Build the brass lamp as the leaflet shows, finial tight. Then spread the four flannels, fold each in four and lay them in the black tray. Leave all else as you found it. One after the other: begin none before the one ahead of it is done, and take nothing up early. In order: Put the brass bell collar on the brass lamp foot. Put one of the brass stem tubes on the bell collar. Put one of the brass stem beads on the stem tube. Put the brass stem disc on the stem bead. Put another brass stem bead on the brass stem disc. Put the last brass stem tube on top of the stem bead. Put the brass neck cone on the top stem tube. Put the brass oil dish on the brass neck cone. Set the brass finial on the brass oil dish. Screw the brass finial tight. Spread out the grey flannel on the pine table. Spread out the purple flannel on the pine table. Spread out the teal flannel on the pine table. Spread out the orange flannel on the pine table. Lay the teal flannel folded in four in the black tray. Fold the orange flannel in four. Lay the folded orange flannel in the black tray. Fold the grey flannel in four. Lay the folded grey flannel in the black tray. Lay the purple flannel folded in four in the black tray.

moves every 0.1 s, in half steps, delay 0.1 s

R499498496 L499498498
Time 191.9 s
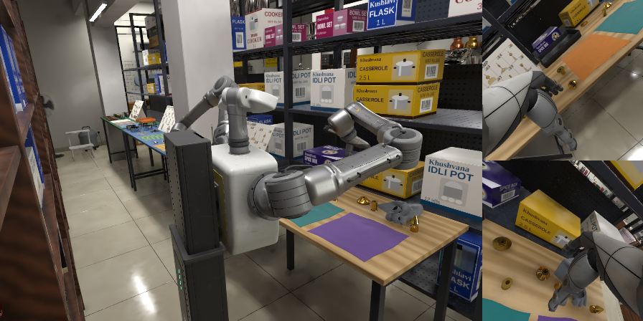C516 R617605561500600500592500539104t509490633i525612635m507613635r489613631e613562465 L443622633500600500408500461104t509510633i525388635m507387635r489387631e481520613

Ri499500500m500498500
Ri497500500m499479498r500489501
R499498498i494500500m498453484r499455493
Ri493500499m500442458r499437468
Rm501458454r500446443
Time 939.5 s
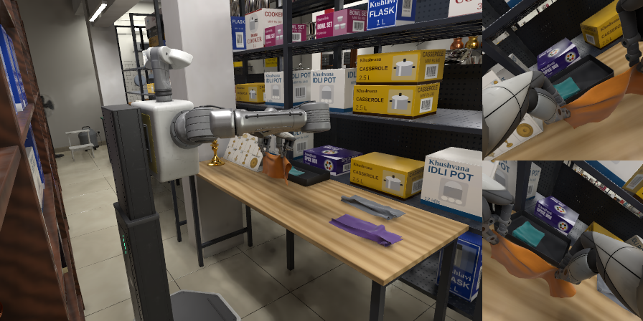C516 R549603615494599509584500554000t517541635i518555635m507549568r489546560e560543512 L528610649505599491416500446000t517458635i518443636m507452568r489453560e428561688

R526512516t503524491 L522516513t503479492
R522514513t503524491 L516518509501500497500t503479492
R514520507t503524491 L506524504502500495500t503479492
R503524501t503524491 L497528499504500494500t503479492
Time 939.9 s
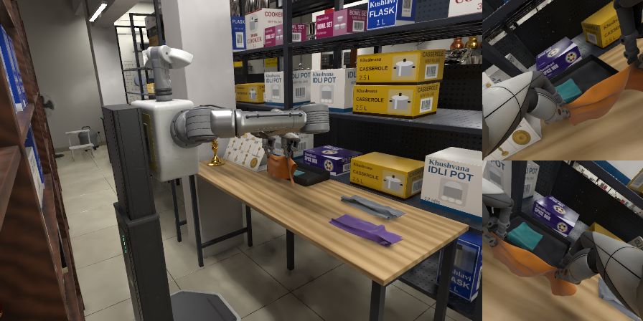C516 R554607618494599509584500554000t517541635i518555635m507549568r489546560e559546513 L533615652506599492416501446000t517458635i518443636m507452568r489453560e429564687

R492528497t503524491 L488530492504500494500t503479492
R487530490t503524491 L482528488505500491500t503479492
R481526486t503524491 L476524484505500491500t503479492
R476524482t503524491e499514496 L474520482505500491500t503479492e480522499
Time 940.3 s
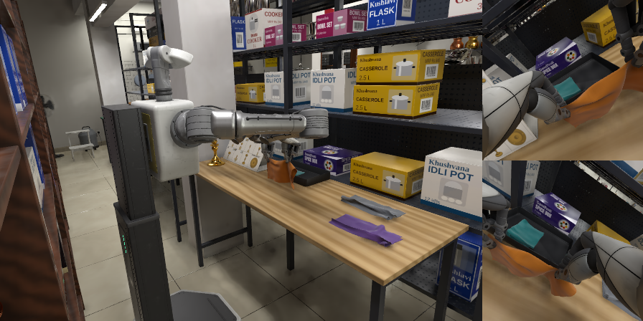C516 R553613617494599509584500554000t517541635i518555635m507549568r489546560e559551513 L530621651511599495416507446000t517458635i518443636m507452568r489453560e425571686

R473520481t503524491 L471518481507500491500t503479492
R473518481t503524491 L470518479507500491500t503479492
R470520479t503524491 L470518479505500491500t503479492
R471520481t503524491 L470520479505500491500t503479492
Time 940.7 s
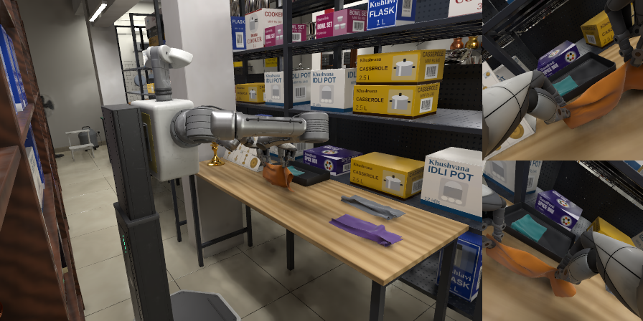C516 R547618614495599509584500554000t517541635i518555635m507549568r489546560e559554511 L525625647518598500417515447000t517458635i518443636m507452568r489453560e420576685

R473520481t503524491 L471522481505500491500t503479492
R473522481t503524491 L473522481503500492500t503479492
R472522483t503524491 L473522481504500494500t503479492
R472522483t503524491 L473522481504500494500t503479492e486522493
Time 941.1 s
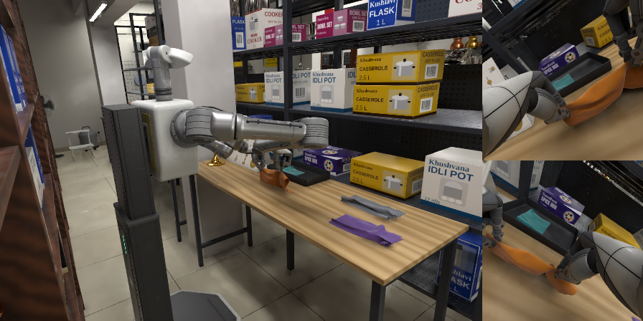C516 R541623610495599509584500554000t517541635i518555635m507549568r489546560e559559510 L519630644524597503418522447000t517458635i518443636m507452568r489453560e415583684

R473522481t503524491e497514499 L473522481504500494500t503479492
R473522481t503524491 L474522482504500494500t503479492
R473522481t503524491 L473524481504500494500t503479492
R474524482t503524491 L473524481504500494500t503479492
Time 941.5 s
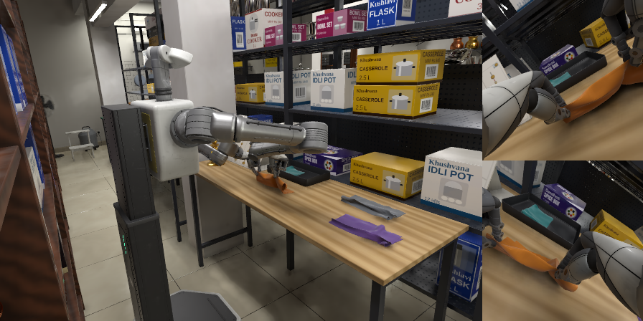C516 R535628606495599509584500554000t517541635i518555635m507549568r489546560e558563510 L513635640529596506419527448000t517458635i518443636m507452568r489453560e411589682

R474522482t503524491 L473522481504500494500t503479492
R474522482t503524491 L474522482504500494500t503479492
R476518484t503524491 L477518485504500494500t503479492
R482512488t503524491 L483512490t503479492
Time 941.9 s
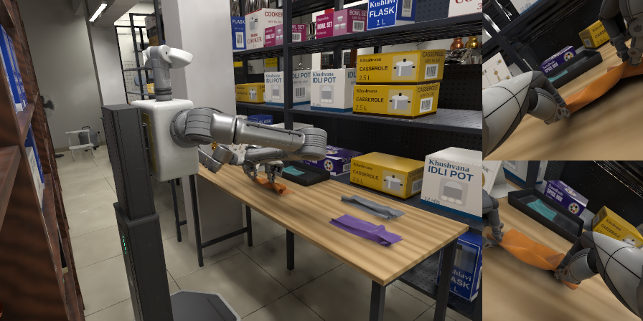C516 R530633603495599509584500554000t517541635i518555635m507549568r489546560e557568509 L508640636533594509420533449000t517458635i518443636m507452568r489453560e406595679

R491508493t503524491 L491506493501500497500t503479492e497502499
R497502497t503524491 L496502495t503479492
Rt503524491 Lt503479492
Rt503524491 Lt503479492
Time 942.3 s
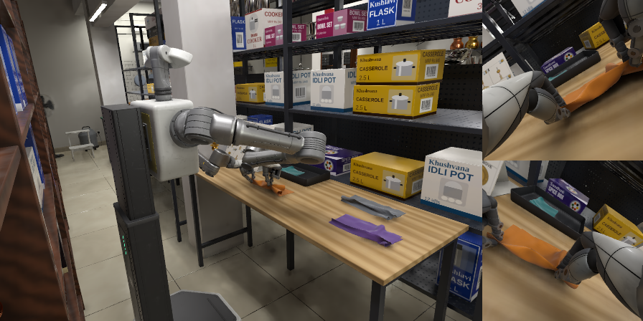C516 R528635601494599509584500554000t517541635i518555635m507549568r489546560e556569509 L506642635535593510421535449000t517458635i518443636m507452568r489453560e406595679

Rt503524491 Lt503479492
Rt503524491 Lt503479492
Rt503524491 Lt503479492
R499500496t503524491 Lt503479492
R499504496t503524491 L497500499t503479492
R496508495t503524491 Lt503479492
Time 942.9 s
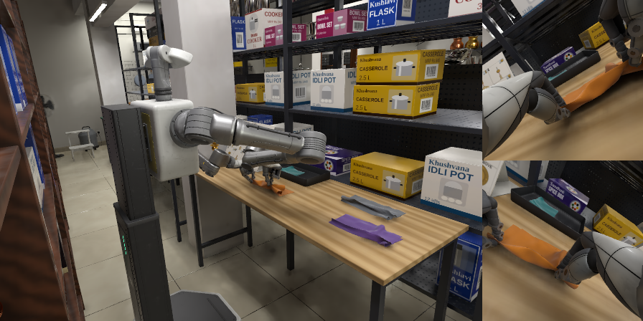C516 R528635601494599509584500554000t517541635i518555635m507549568r489546560e556569508 L506642635535593510421534449000t517458635i518443636m507452568r489453560e405595679

R495512493t503524491e499502503 L495502498502500499500t503479492
R495514493t503524491 L494502496501500497500t503479492
R495512493t503524491 L496502495501500497500t503479492
R496512495t503524491 L497502497t503479492
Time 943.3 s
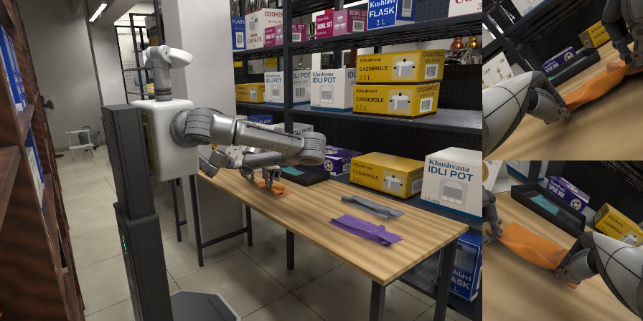C516 R527638600494599509584500554000t517541635i518555635m507549568r489546560e556571508 L505643635535593510421536449000t517458635i518443636m507452568r489453560e405596678

R498514494499500503500t503524491 L497500497502500499500t503479492
R501512497497500503500t503524491 L497500497501500497500t503479492
R504510500498500505500t503524491 L496502495t503479492
R505510502496500506500t503524491 L494502496t503479492
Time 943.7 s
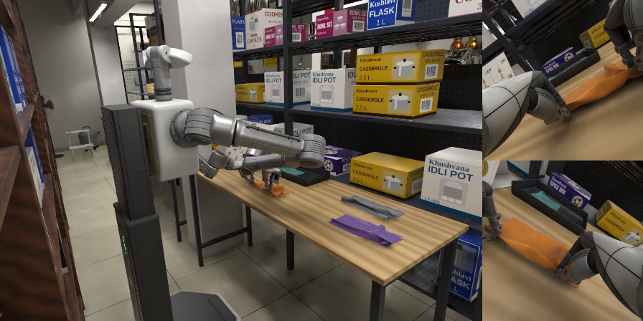C516 R527641600493599508584502554000t517541635i518555635m507549568r489546560e556572508 L505643635537592511422537450000t517458635i518443636m507452568r489453560e404597678

R507510502496500506500t503524491 L495502498502500499500t503479492
R507508502496500506500t503524491 Lt503479492
R506506500498500505500t503524491 L497500497t503479492
R502504499t503524491 Lt503479492
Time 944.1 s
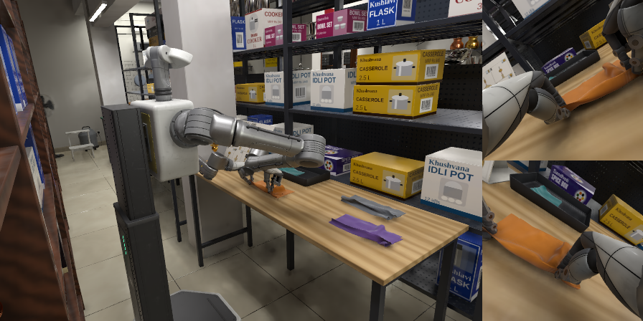C516 R529643601488599504584508554000t517541635i518555635m507549568r489546560e556571508 L504644635537592512422537450000t517458635i518443636m507452568r489453560e403597678

Rt503524491 Lt503479492
R499498498t503524491 Lt503479492
Rt503524491 Lt503479492
Rt503524491 Lt503479492
Rt503524491 Lt503479492
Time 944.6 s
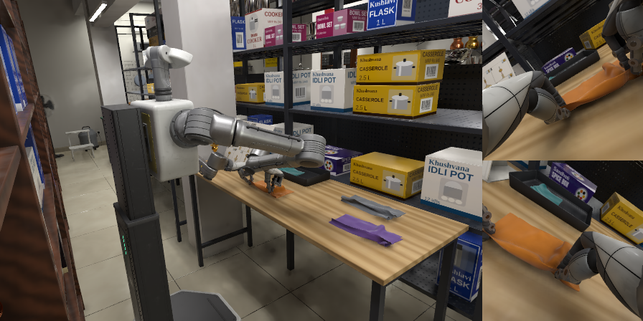C516 R529644601487599505584508554000t517541635i518555635m507549568r489546560e556572508 L504644634537592512422537450000t517458635i518443636m507452568r489453560e403597678

Rt503524491 Lt503479492
Rt502518494i503486494m500499502r500500502 Lt502485494i503515494m500500502r500501501
Rt500502498i500502499m500498507r500499506 L499498496t499499498i500500499m500501506r500502505
R497498497t498489499i497519501m500499508r500497510 L496498495t498512499i498485500m500503509r500503510
Rt498485499i497518499m500500507 L494498496t497515500i497483499m500501509
R497498497t498485500r500499505 L494498496t498514500i498484499m500502505r500501506
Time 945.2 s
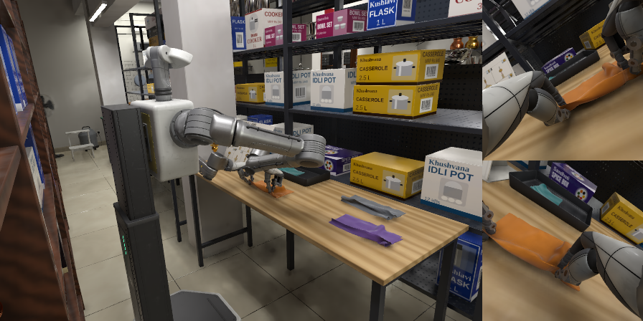C516 R529644600487599505584508554003t516537634i517565636m507547575r489544568e556572508 L504644634537592512422537450002t516463634i517436636m507454575r489456568e403598677

R497498497t499493500i499505499m499500502r500500502 L493498494t499506500i499494499m500500503
R497498497t500498500m499500502 L493496494i500499500m500499502
R497498497i500499500m500500502 L494496496
R497498497t500501500m500500502 L494498496
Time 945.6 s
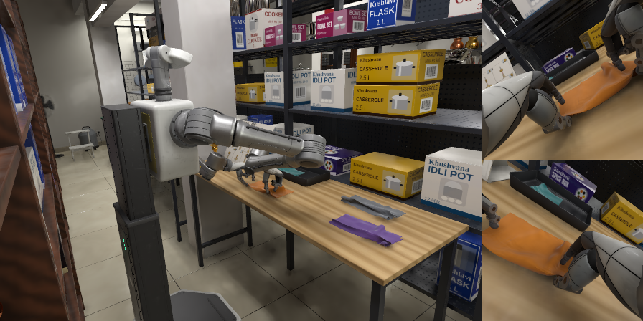C516 R529644600487599505584508554018t515527634i516574635m507547578r489544571e556572508 L502644633537592512422537450017t515473634i516425635m507454580r489457571e402598677

R497496497m500500502 L494498496
R497496497 L494498496
R497498497
hold
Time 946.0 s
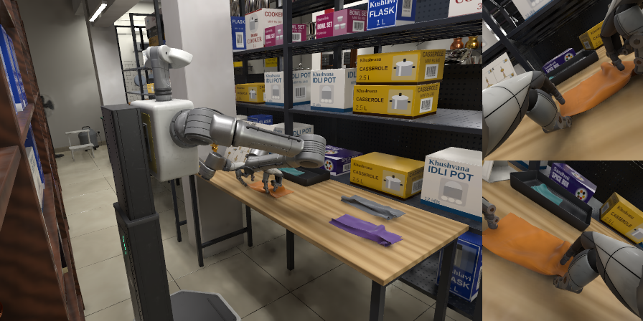C516 R528643600487599505584508554017t515528634i517574635m507547580r489544571e556572507 L501644633537592512422537450017t515473634i516426635m507453580r489457571e402598677

hold
hold
R501488497 L497490497499500503500
R503476497 L495480498496500506500
R507464495501500497500e507472497 L494470500493500509500e513472516
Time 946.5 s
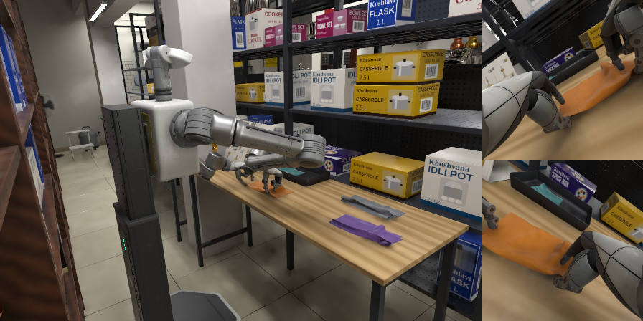C516 R528642600487599505584508554017t515528634i517574635m507547580r489544571e556570507 L501642633535593511421536450017t515473634i516426635m507453580r489457571e402597678

R510458494502500495500e509470494 L494464502491500514500
R519462493502498495500e509470486 L498466505491500514500
R529472493503496497500 L504470509493500514500
R538480493501492497500 L513474516493500514500
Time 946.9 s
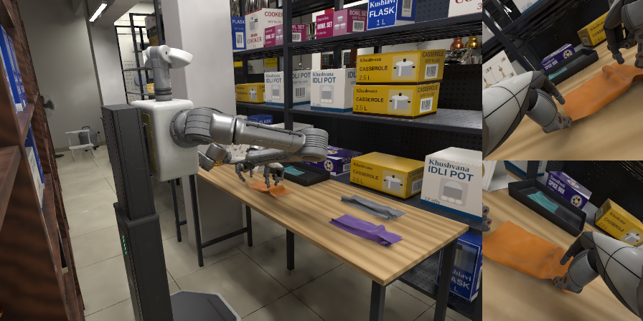C516 R532634599490599506583505555017t515528634i517574635m507547580r489544571e558564504 L500636634527596504419525448017t515473634i516426635m507453580r489457571e405589682

R545486493501490497500 L520478524494500511500
R546490492502492499500 L522482528494500511500
R548490492502492499500 L522484528494500511500
R546490492503492497500 L524482527493500509500
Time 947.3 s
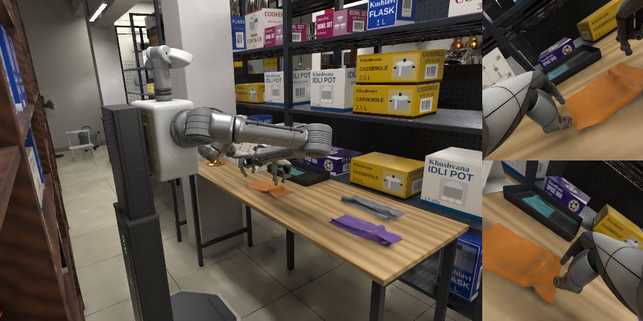C516 R542632598491599506580504560017t515528634i517574635m507547580r489544571e559559497 L504632639517598499417514447017t515473634i516426635m507453580r489457571e408582686

R546490492503492497500e503476475 L524484529493500509500e518460512
R546488492503490497500 L524482529494500511500
R545488493501490497500 L521484526494500511500
R536492494502494499500 L517486521495500509500
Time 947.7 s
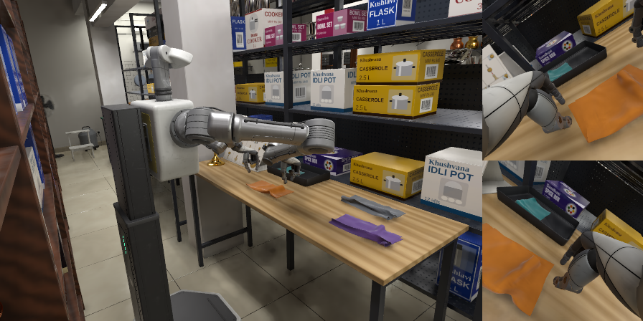C516 R553630596493599507575501566017t515528634i517574635m507547580r489544571e560554492 L509629645509599494416504446017t515473634i516426635m507453580r489457571e412573688

R526494494502496499500 L513488516
R511496496 L505492507499500503500
hold
hold
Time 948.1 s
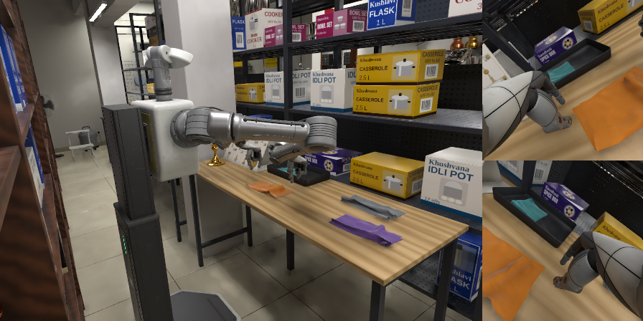C516 R557629596493599508573500568017t515528634i517574635m507547580r489544571e559553490 L512627648505599491416500446017t515473634i516426635m507453580r489457571e413571689

hold
hold
R497498499500494500500 L500500500502506499500
R497500499500486500500 L502502499504516500500
R496500501498478501500 L502502499505526502500
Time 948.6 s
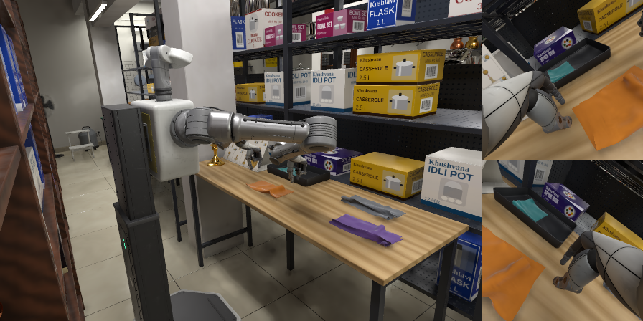C516 R557629596492599507571500571017t515528634i517574635m507547580r489544571e559553489 L512628648505600492414500449017t515473634i516426635m507453580r489457571e412570689

R494500502498474501500 L504502499508532503500
R494500502498472501500 L504502499508534503500
R494500502497470499500 L504502499508534503500e505472507
R494500500496470500500 L504502499508534503500
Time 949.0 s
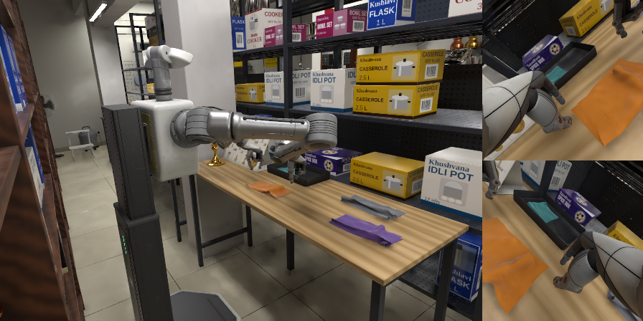C516 R556629596491600504555502583017t515528634i517574635m507547580r489544571e560549490 L513629648501600497404500471017t515473634i516426635m507453580r489457571e413566690

R494502500496470501500e503470512 L504502499508534503500
R494500502498470501500 L504500499508534503500
R494500502498470501500 L502502499508534503500
R494500502496470501500 L502502499507534502500
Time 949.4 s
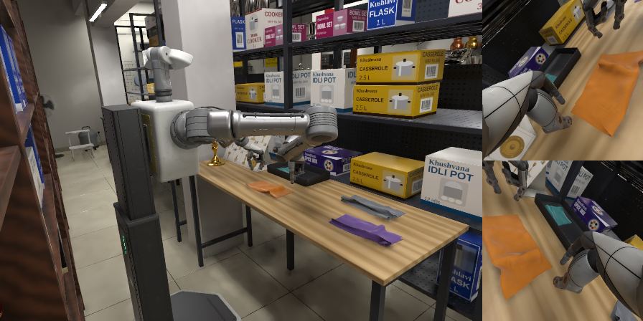C516 R555630597491600499535504594017t515528634i517574635m507547580r489544571e560543492 L514629649498600504400498497017t515473634i516426635m507453580r489457571e414561691

R494502500496472501500 L504502499508534503500
R492500501498472501500e499454537 L504502499508534503500
R494502500498470501500e498448544 L503502497508534503500
R494502500496470501500 L503502497508534503500
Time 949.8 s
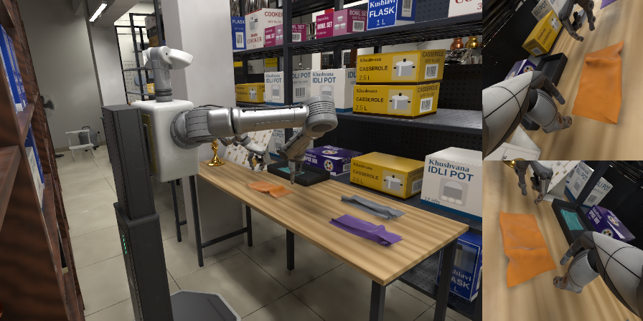C516 R554631597491599495513506599017t515528634i517574635m507547580r489544571e560534499 L515630649498599510403495523017t515473634i516426635m507453580r489457571e417555691

R492504501496472500500 L503504497508534503500
R493504503496472500500e488448567 L504506499509534501500
R493506503496470500500e488464563 L505508496509534501500
R491510504497470497500e493492548 L506512493509534501500
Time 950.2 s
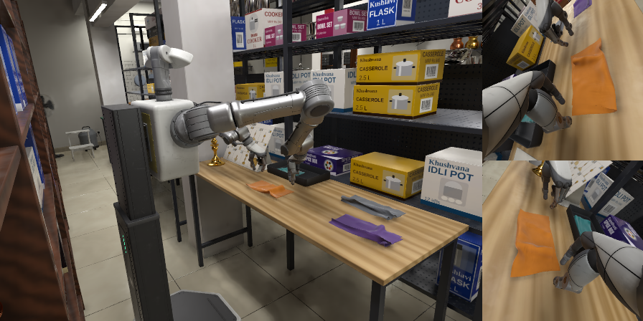C516 R553632598492599490491509599017t515528634i517574635m507547580r489544571e558523511 L516632649500599517412492547017t515473634i516426635m507453580r489457571e421550691

R486514503495470498500e500522528 L505514491508534499500
R486516501495470498500 L506516489508534499500
R486516501496470500500 L507516491510534498500
R488516503496472500500 L507516491509534496500e533480491
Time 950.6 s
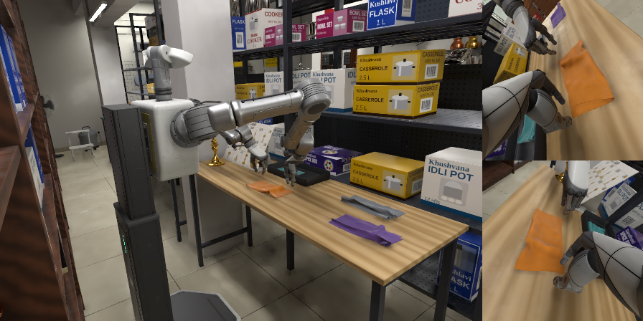C516 R551636599496599486468512594017t515528634i517574635m507547580r489544571e559530514 L518636648506597523428488568017t515473634i516426635m507453580r489457571e427547690

R488516503496472500500 L505516491508534499500e539478489
R488512503497476499500 L504512494506526500500e535484490
R492508501497484499500 L504508494504518499500
R496502500497492499500 L500502496504510499500
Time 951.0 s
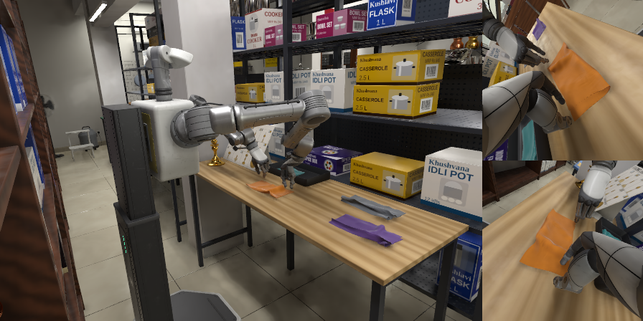C516 R549639600500599483451515586017t515528634i517574635m507547580r489544571e559536516 L519639647513596526444485581017t515473634i516426635m507453580r489457571e432543688

hold
hold
hold
R499502498 L499502498
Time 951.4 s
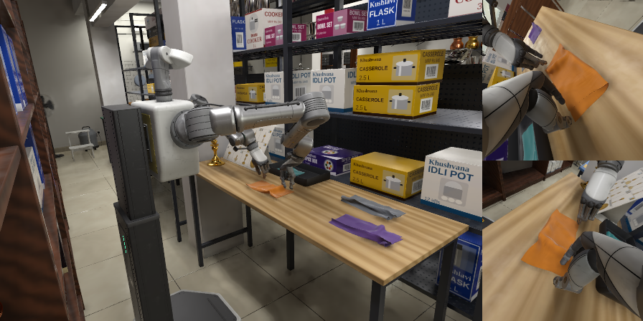C516 R549639600500598482449516585017t515528634i517574635m507547580r489544571e559537516 L520639646514595527446484583017t515473634i516426635m507453580r489457571e432543688

R499508498 L499506498
R499512498 L497510499
R499514498 L497512499
R497514499 L497514499
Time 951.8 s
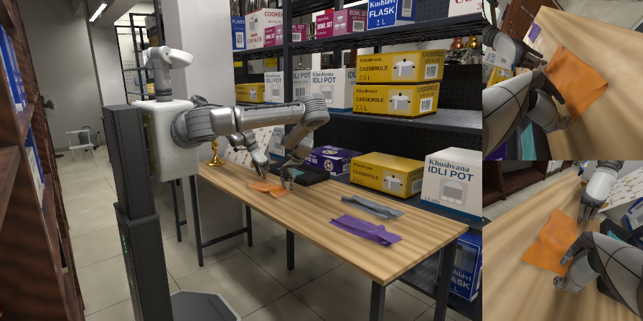C516 R549641600500598482449516585017t515528634i517574635m507547580r489544571e559539517 L520641647514595527446484583017t515473634i516426635m507453580r489457571e433545688

R499514498 L497514499
R499514498e498514507 L497514499
R499514498e499514509 L499512498
R499512498e499512509 L499510498
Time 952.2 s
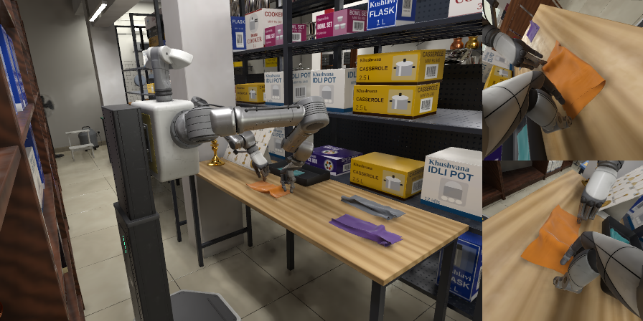C516 R550645600500598482449516585017t515528634i517574635m507547580r489544571e559541518 L520644647514595527446484583017t515473634i516426635m507453580r489457571e433547688

R499508498 L497508499
R499508496
Ri499501501
Ri499502501
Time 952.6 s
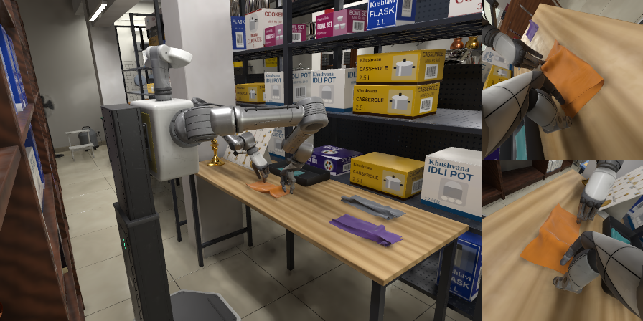C516 R549646600500599483449515585016t515528634i516572635m507547580r489544571e559541518 L520645647514595527446485583017t515473634i516426635m507453580r489457571e433548688

hold
Ri499503501 Li500500501
hold
Ri499504501 L494502502
L494504507
L492504507
Ri499505501 L490504508501500502500i500501500
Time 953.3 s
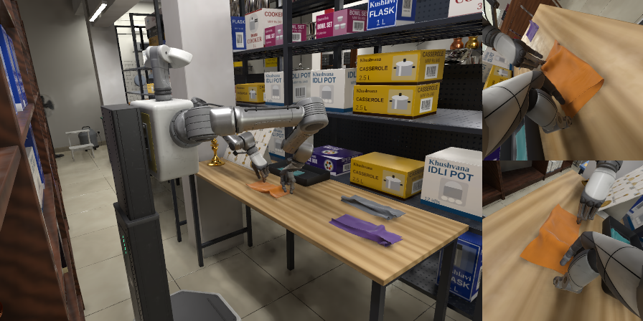C516 R549645600500599483449515585016t515528634i516572635m507547580r489544571e559541518 L519645647514595527446485583017t515473634i516426636m507453580r489457571e432548688

L490504508
L491504510
Ri499505502 L491504510i501503499
L491504510i501504499
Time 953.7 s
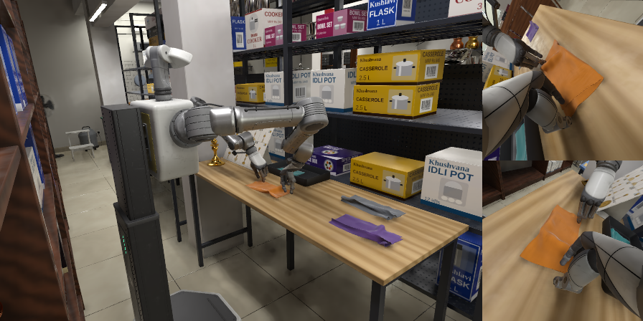C516 R549645600500599483449515585016t515528634i516572635m507547580r489544571e559541518 L518645649514595526446485583018t515473634i515424636m507453580r489457571e431547688

Ri499506501 L491504510
L491504510i501503500
L491504510
Ri499507501 L493504509
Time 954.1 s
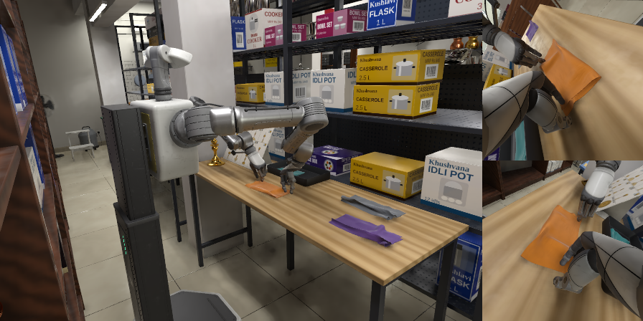C516 R549645600500599483449515585016t515528634i516573635m507547580r489544571e559541518 L516645651514595527446485583018t515473634i516425636m507453581r489457571e429546689

L494504507i501505499
hold
hold
hold
